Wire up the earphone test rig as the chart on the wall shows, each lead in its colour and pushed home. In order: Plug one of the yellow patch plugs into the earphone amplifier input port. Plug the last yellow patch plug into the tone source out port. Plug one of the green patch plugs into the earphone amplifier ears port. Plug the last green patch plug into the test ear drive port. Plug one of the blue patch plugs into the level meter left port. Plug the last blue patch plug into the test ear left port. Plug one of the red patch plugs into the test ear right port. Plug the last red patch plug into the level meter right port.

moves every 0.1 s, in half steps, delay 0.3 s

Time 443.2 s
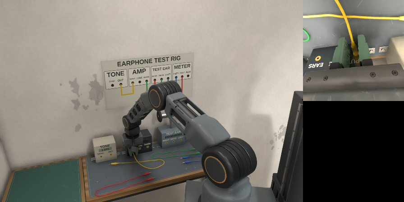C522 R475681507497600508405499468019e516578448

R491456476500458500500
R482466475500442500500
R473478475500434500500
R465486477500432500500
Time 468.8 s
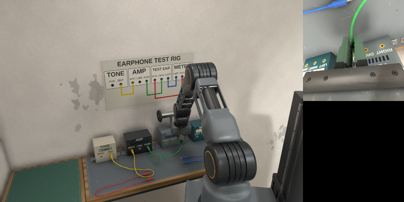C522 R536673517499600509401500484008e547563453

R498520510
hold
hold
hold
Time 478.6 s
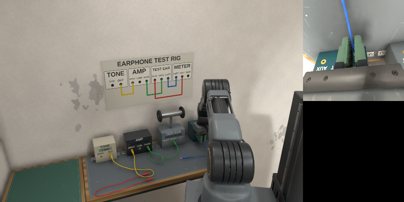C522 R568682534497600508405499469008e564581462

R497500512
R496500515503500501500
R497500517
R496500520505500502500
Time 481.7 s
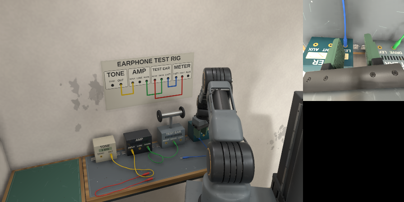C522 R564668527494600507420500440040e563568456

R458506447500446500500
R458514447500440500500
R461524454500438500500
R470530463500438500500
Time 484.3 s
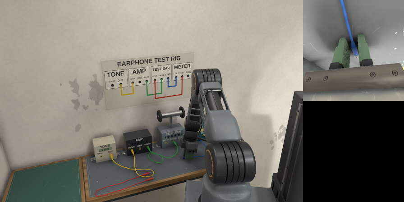C522 R546689506491600498515499401019e554569457

hold
hold
hold
hold
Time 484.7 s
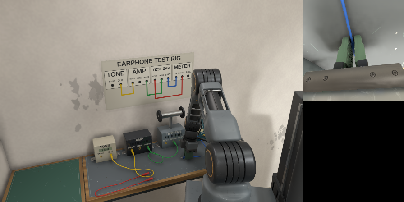C522 R546689506491600498515499401008e554569457

R502482499
R502460499500504500500
R501446502500522500500
R503440505500542500500
R502444508500556500500
R501454513500566500500
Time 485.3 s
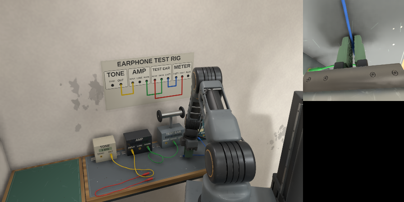C522 R546685506491600498513499401008e554566455

R502468519500572500500
R502478523501572502500
R502490528501568502500
R503502530500564500500
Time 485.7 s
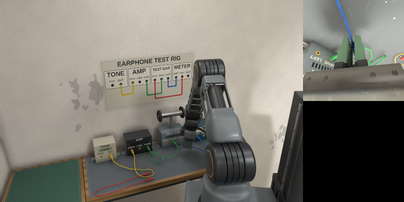C522 R546672508492600502474500404008e554558450

R501516535500566500500
R497526537500568500500
R495536537500556500500
R493542536501542502500
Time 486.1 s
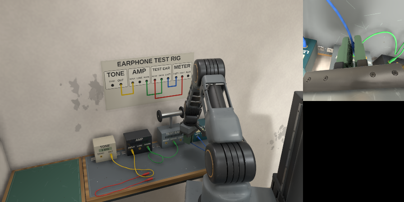C522 R546669513493600505434499425008e554559450

R492542530501524502500
R495538522
R497524512
hold
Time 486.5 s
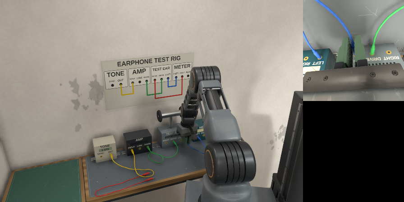C522 R545675521496600507408499462008e552568456

hold
hold
hold
hold
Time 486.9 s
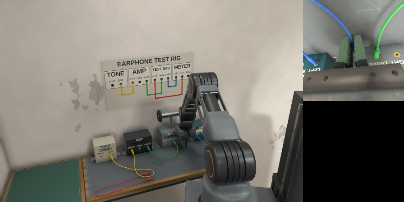C522 R544682525497600508405499468008e552573459

R504500498
R504500500
hold
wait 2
R501502502500502500500
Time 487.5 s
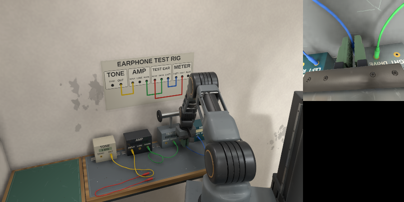C522 R544682525496600508405499468008e552573459

R498502505
R497502508
R498502510
R498502510
R498500510
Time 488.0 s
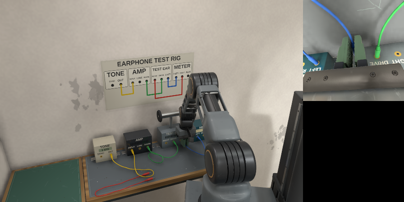C522 R544682525497600508405499469008e552573459

R496500511
R496500515
R496500515504500500500
R496500515
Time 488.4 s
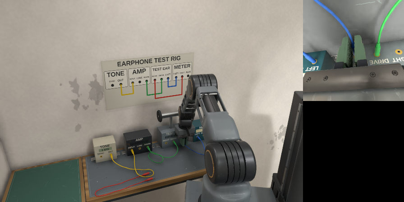C522 R543682527497600507405499469008e551575460

R496500520505500502500
R495500522
R495498518505500502500
hold
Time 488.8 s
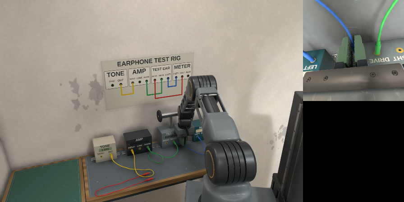C522 R542682529497600508405500469008e551576460

hold
R501502502500500500500
hold
hold
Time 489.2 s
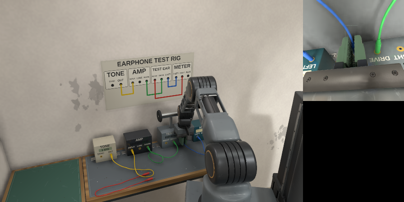C522 R542682530497600508405499469008e551577461

hold
hold
hold
R501500502503500501500
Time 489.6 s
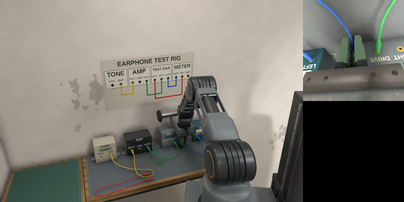C522 R542682530497600507405500469008e551577460

R502500499503500501511
hold
hold
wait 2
R502502499
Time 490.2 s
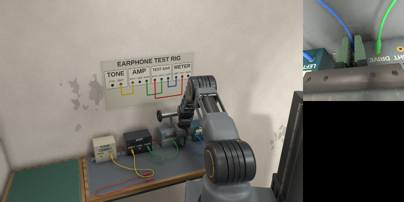C522 R542682530497600508405500469008e551576460

R502500499
R505484491
R504464480500502500521
R494444463498510501500
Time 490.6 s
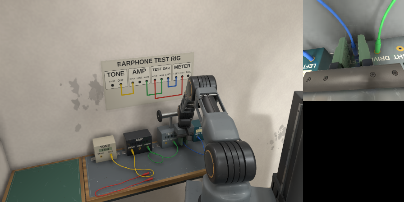C522 R542682530497600509405500469019e551576460

R477434445498520501500
R452448430500536500500
R429470423500550500500
R415488420498554501500
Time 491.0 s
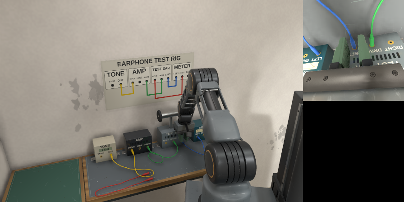C522 R541672524497600508403499474023e551568456

R408498421498554501500
R409502423498552501500
R409502423501552502500
R409502423501554502500
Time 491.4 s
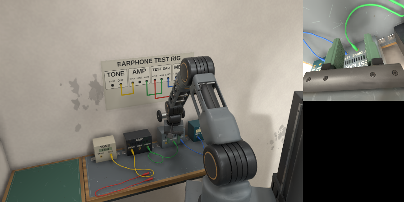C522 R525666508501600509401500510040e543555446

R409502423499554503500
R409502423498554501500
R409504423498552501500
R410508425499552503500
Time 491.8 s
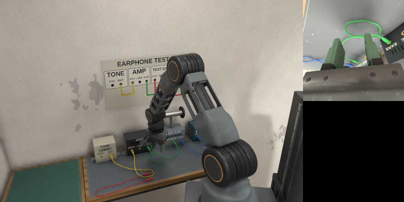C522 R507666493504600508410500543040e532551438

R414516429499552503500
R428538439498548501500
R447556456500542500500
R474556477501526502500
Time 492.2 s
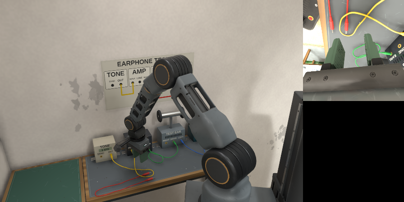C522 R484667474507600506437500578040e521551430

R492544493499510503500
R502526499
hold
hold
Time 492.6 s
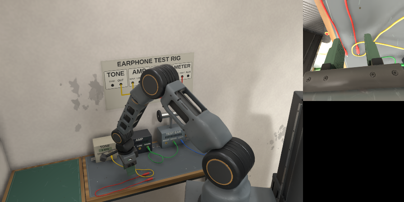C522 R475677466508600504459500591040e511558429

hold
R503512501500500500477
R503522501
R503534501
R503538501
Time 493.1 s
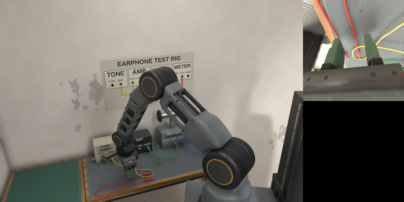C522 R475679466508600503459500591040e510560430

R502534499
R500522500
R502512499
hold
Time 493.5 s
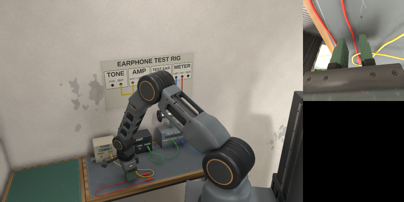C522 R475686466508600503459500591020e508565432

hold
R502502499500500500483
hold
hold
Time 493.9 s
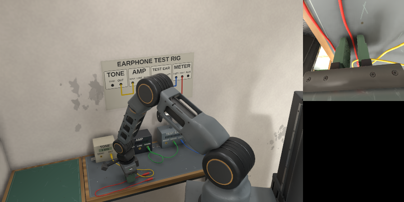C522 R475689466508600503459500591017e507567433

hold
hold
hold
hold
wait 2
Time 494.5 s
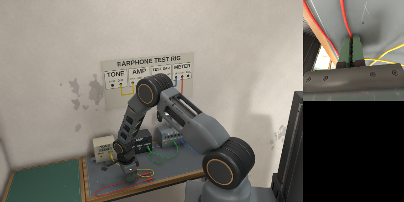C522 R475689466508600503459500591003e507567433

hold
hold
R487498500
R471496498
R456498496
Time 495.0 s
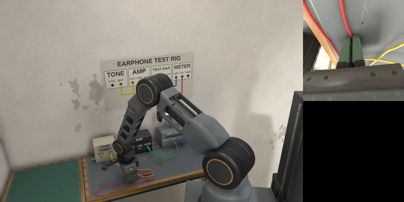C522 R475689466508600503459500591003e507567433

R449500495
R447500496
R447502496
R447502496
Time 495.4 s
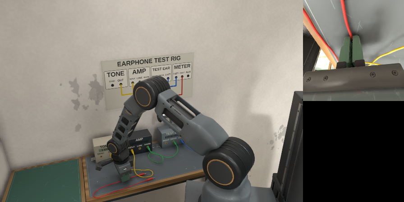C522 R467688466508600503459500591003e504569432

R449502495
R459500497
R468500497500500500514
R484500499
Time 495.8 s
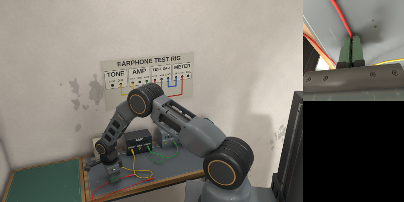C522 R455688465508600503459500591003e500574430

R496500500
hold
R502502499
hold
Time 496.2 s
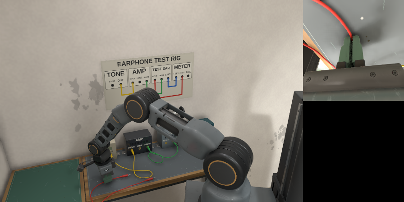C522 R449688465508600503459501591003e497578429

R502498499
R504484498
R504470500500502500523
R512462503500510500500
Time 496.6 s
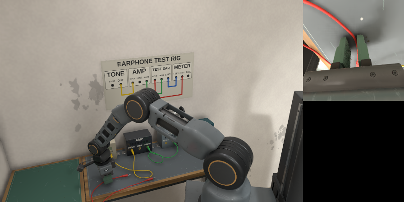C522 R449689465508600503459500591017e497578429

R526464503500522500500
R545470508500532500500
R560482512500534500500
R554490512500526500500
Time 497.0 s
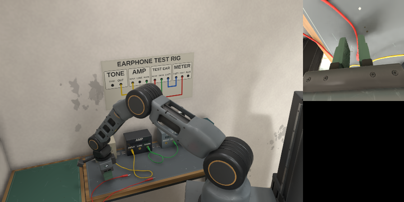C522 R451682465509600503464500593023e498574428

R539494508500516500500
R521498503
hold
hold
